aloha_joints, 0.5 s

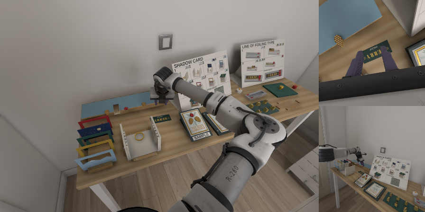R joints 77 93 -90 100 -102 72 46, 784 -256 120, 37 -11 -92, -34 -94 -2, 40. Torso joints 648. Camera 247 -31 626, 69 -28 -67, -37 -93 0
[1.336, 1.624, -1.570, 1.743, -1.780, 1.265, 0.801, 0.36, 0.648]

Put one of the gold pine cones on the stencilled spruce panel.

[1.157, 1.599, -1.580, 1.656, -1.811, 1.179, 0.637, 0.36, 0.648]
